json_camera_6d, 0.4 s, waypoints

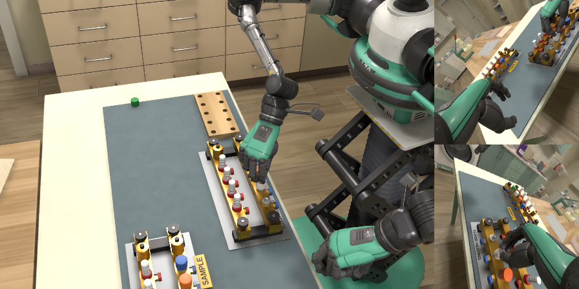R 110 77 1203, 0 76 65, -53 55 -64, 4, tips 15 37 125, 24 56 125, 6 56 126, -9 40 66, -21 39 60. L 234 235 921, 0 76 65, 98 13 -16, 42, tips 15 -18 124, 24 -75 126, 6 -75 125, -9 -40 66, -21 -39 60. Base. Camera 945, 0 -76 -65
{"right": {"position": [0.110, 0.077, 1.203], "rotation": [0.848, 0.343, -0.404, -0.530, 0.552, -0.644], "gripper": 0.004, "thumb": [0.015, 0.037, 0.125], "index": [0.024, 0.056, 0.125], "middle": [0.006, 0.056, 0.126], "ring": [-0.009, 0.040, 0.066], "little": [-0.021, 0.039, 0.060]}, "left": {"position": [0.234, 0.235, 0.921], "rotation": [0.204, -0.639, 0.741, 0.979, 0.131, -0.157], "gripper": 0.042, "thumb": [0.015, -0.018, 0.124], "index": [0.024, -0.075, 0.126], "middle": [0.006, -0.075, 0.125], "ring": [-0.009, -0.040, 0.066], "little": [-0.021, -0.039, 0.060]}, "base": [0.000, 0.000, 0.000]}

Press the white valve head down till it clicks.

{"right": {"position": [0.110, 0.089, 1.215], "rotation": [0.848, 0.343, -0.404, -0.530, 0.552, -0.643], "gripper": 0.003, "thumb": [0.015, 0.037, 0.124], "index": [0.024, 0.056, 0.125], "middle": [0.006, 0.056, 0.126], "ring": [-0.010, 0.040, 0.066], "little": [-0.021, 0.039, 0.059]}, "left": {"position": [0.234, 0.235, 0.921], "rotation": [0.204, -0.639, 0.741, 0.979, 0.131, -0.157], "gripper": 0.041, "thumb": [0.015, -0.018, 0.124], "index": [0.023, -0.074, 0.126], "middle": [0.006, -0.075, 0.125], "ring": [-0.009, -0.040, 0.066], "little": [-0.021, -0.039, 0.060]}, "base": [0.000, 0.000, 0.000]}
